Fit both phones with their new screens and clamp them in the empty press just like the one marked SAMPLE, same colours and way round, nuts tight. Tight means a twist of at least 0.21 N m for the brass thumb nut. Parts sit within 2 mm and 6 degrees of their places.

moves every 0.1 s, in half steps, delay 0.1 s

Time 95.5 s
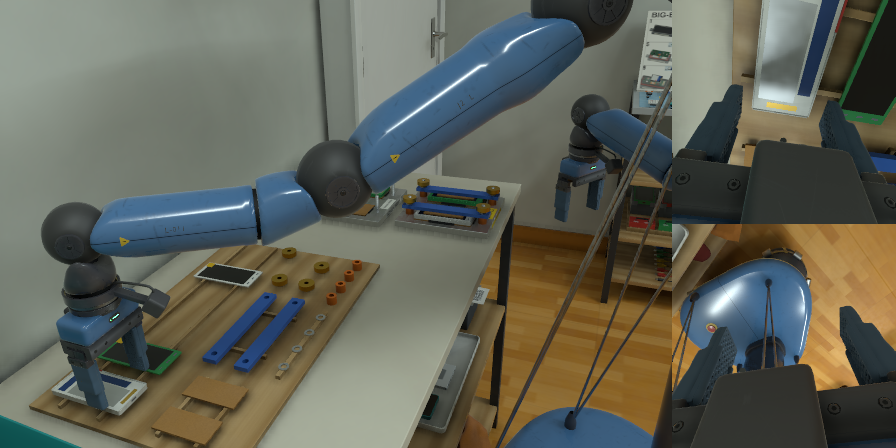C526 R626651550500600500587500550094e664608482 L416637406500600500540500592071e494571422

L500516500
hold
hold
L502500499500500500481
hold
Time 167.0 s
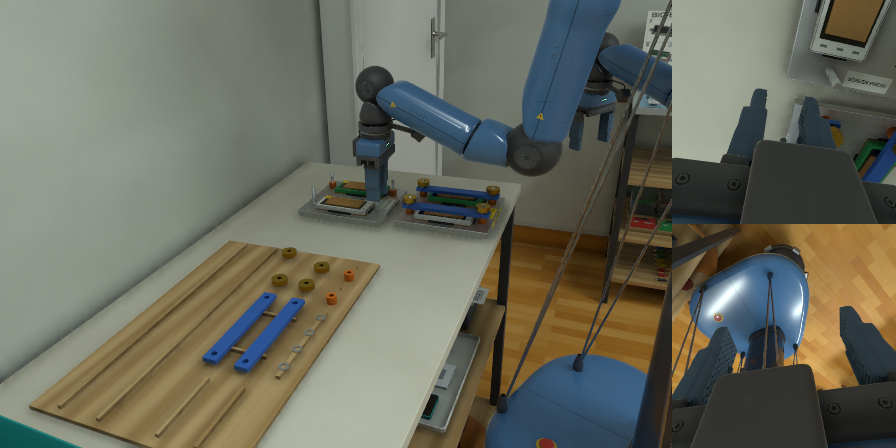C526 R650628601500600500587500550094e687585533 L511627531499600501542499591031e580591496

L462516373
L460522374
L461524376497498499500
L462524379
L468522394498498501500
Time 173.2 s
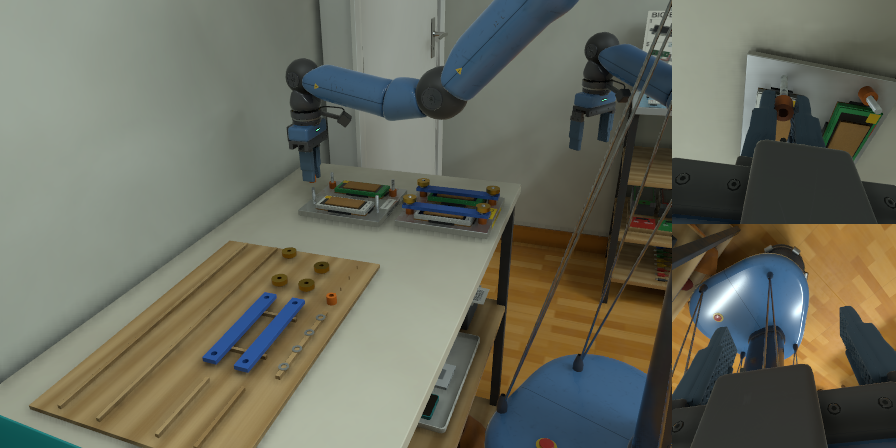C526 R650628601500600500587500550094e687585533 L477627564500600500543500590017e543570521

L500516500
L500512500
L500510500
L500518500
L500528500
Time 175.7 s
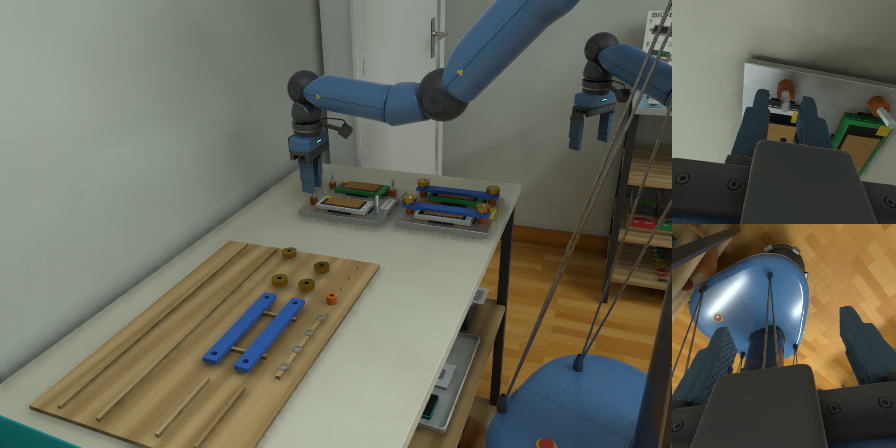C526 R650628601500600500587500550094e687585533 L477630563499600500544500590027e544571520

L508482430499498498500
L512498402
L514502384500498500500
L515502377
L514500376
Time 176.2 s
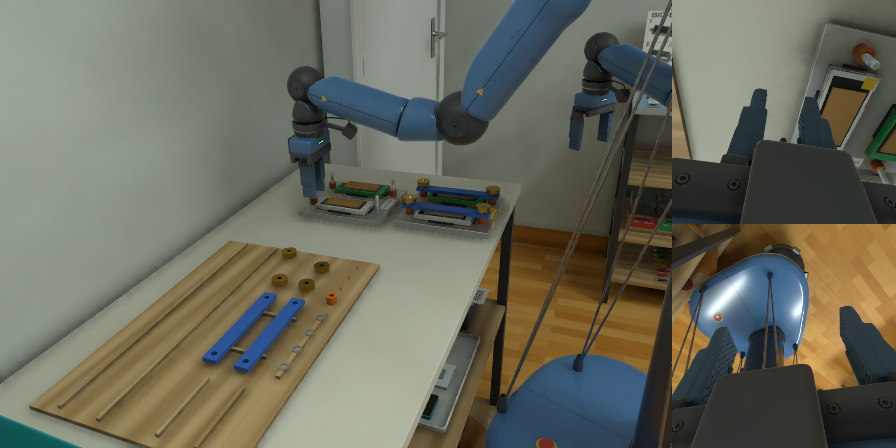C526 R649628601500600500587500550094e687585533 L479626539500600500542500591031e550579509

L514502376499498498500
L514504376
L514508376
L513514378498498501500
L513518378
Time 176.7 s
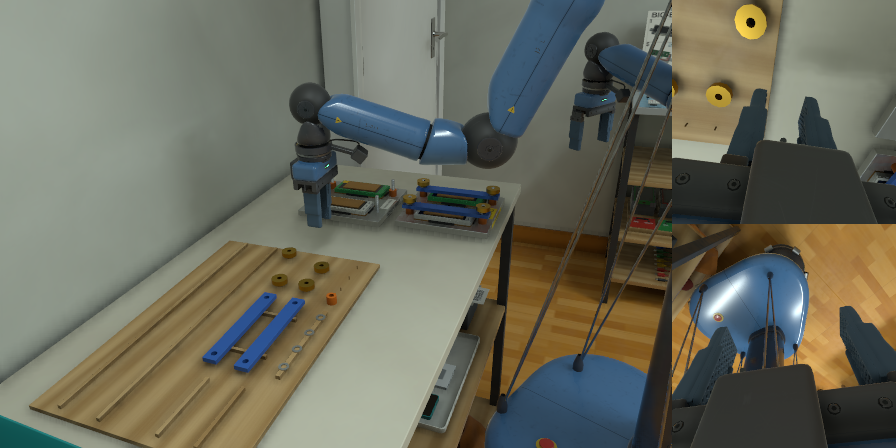C526 R650628601500600500587500550094e687585533 L483628505500600501541499591031e559586494

L514522376
L515522377
L512522381498498501500
L512518396
L509514416
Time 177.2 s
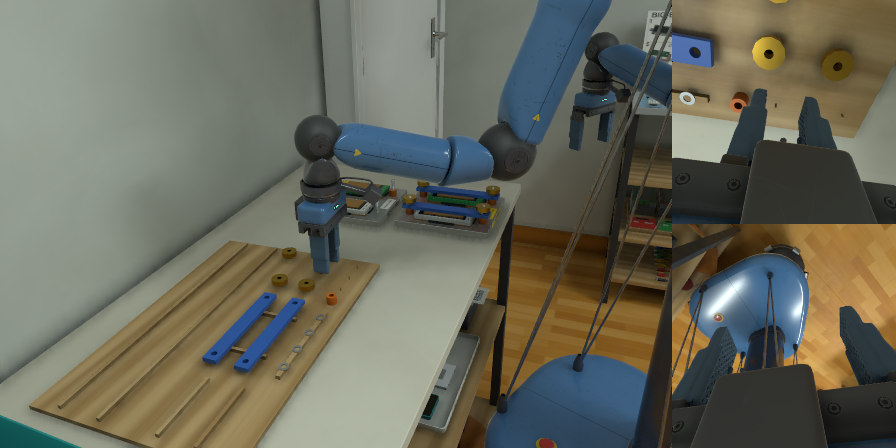C526 R650628601500600500587500550094e687585533 L487633472500600501540500592031e564588485

L505510448
L503504475
L501500491
L499500498
hold
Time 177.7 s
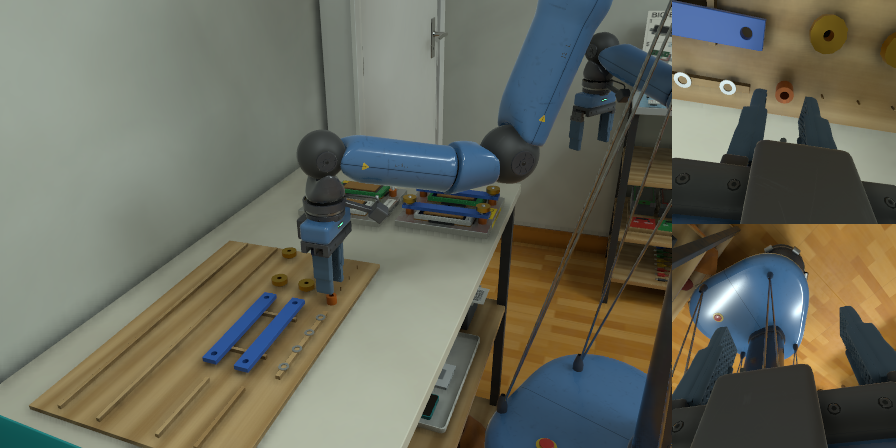C526 R650628601500600500587500550094e687585533 L488635462500600500540500592031e565588481

hold
L500504500
L501512502
L501524502
L501530502
L500526500
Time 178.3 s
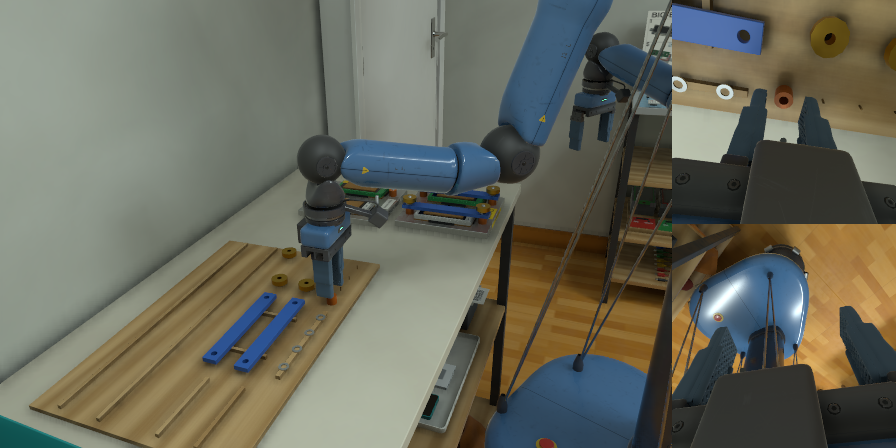C526 R650628601500600500587500550094e687585533 L488638462500600500540500592031e565588481

L502516499
L502506499
hold
L500500500500498500480
hold
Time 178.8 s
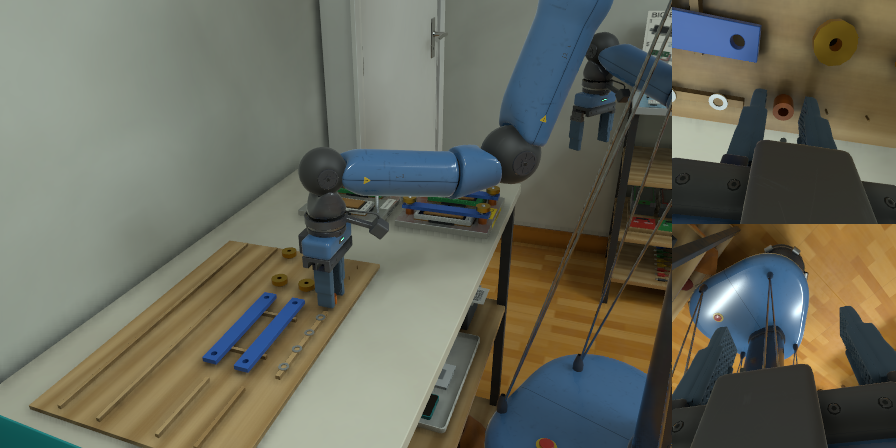C526 R650628601500600500587500550094e687585533 L488642462500600500540500592031e565588481

hold
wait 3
L500498500500500500493
hold
hold
L500500500
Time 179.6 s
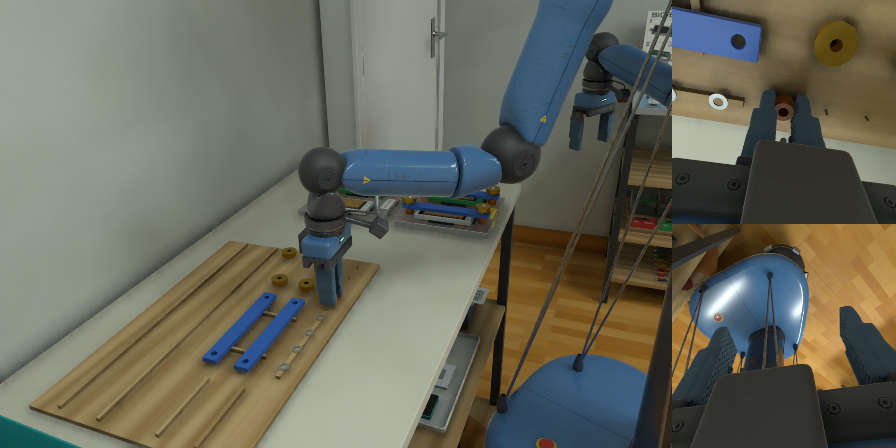C526 R650628601500600500587500550094e687585533 L488642462500600500539500592017e565588481

hold
L500496500
L500482500
L501462502
L505434513
L510418530
L518440562500502500500
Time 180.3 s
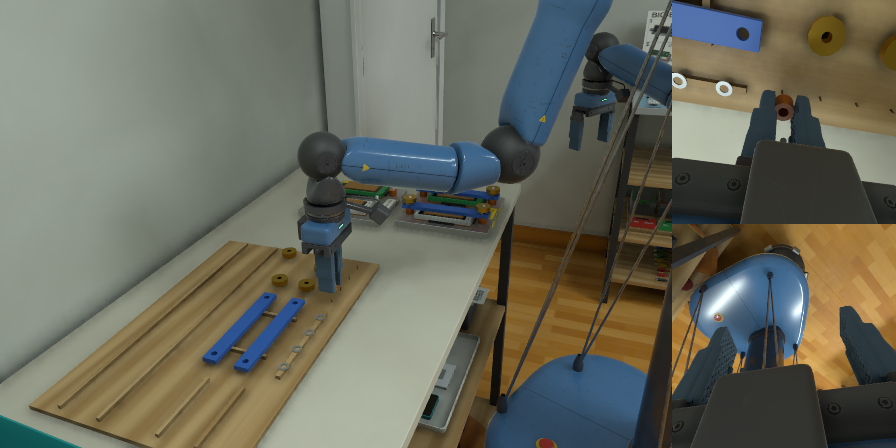C526 R649628601500600500587500550094e687585533 L488634463499600500539500592017e565588482

L527472593
L533490618500502500500
L537498629501502502500
L539502635503502503500
L539502635
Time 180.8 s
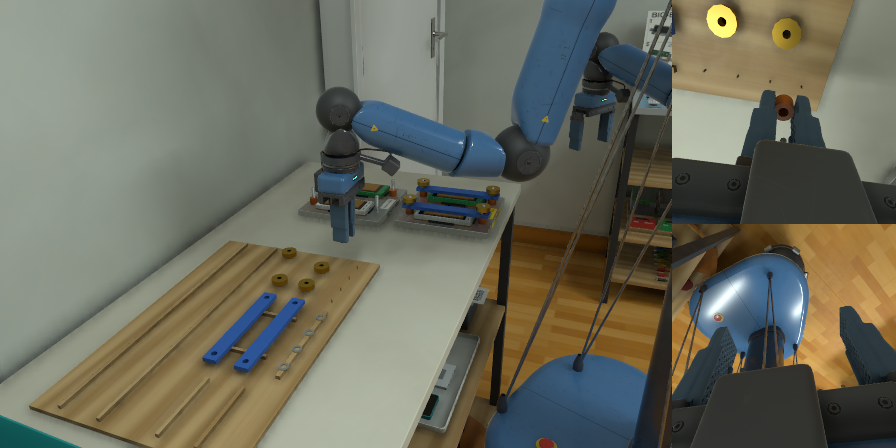C526 R650628601500600500587500550094e687585533 L496625489498600499541502591017e573590489

L539500635503502501500
L539502635504502499500
L538502636504502499500
L536502632501502497500
L532502617501502497500
